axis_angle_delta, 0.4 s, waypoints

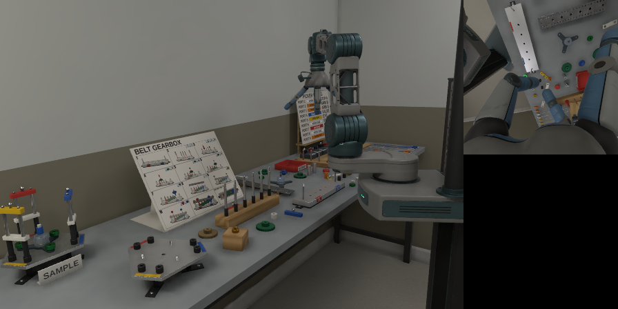R 300 -299 336, 0 0 -100, 0 -100 0, 16, tips 0 -17 157, 125 0 138, 0 18 158, -125 0 138. Base. Camera 389 1245 492, 17 -96 -22, -98 -17 -4

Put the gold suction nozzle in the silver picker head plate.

position: 0.1 0.0 0.0; gripper: 1.6; thumb: 0.0 0.0 0.0; index: 0.0 0.0 0.0; middle: 0.0 -0.1 0.0; ring: 0.0 0.0 0.0
base: 1.3 0.1 11.6
